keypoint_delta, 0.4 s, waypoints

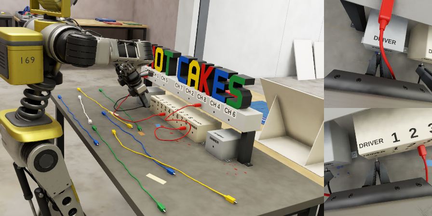R -35 511 1616, 44 87 23, 47 0 -88, 12. L -99 500 1748, 44 87 24, 48 0 -88, 12. Base. Camera 557, 3 31 95, 100 -8 0

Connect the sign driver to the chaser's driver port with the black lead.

R500500500505500490494500510 L503513497494499511505500490 B500500500
